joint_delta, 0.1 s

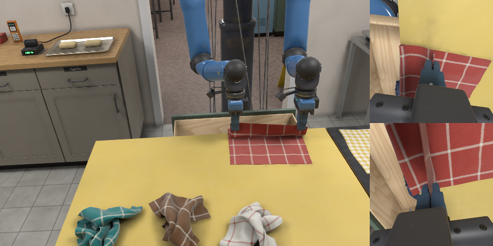R joints -20 8 104 -1 -111 -66, 457 -79 855, 3 0 -100, 100 -7 3, 6. L joints -9 10 103 0 -112 94, 487 156 861, 2 0 -100, 100 -7 2, 2. Torso joints 681. Base. Camera 1492 -210 1547, -84 -4 -54, -1 100 -7

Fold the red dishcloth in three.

R515527444520493492501 L503525437505503499498 B500500500
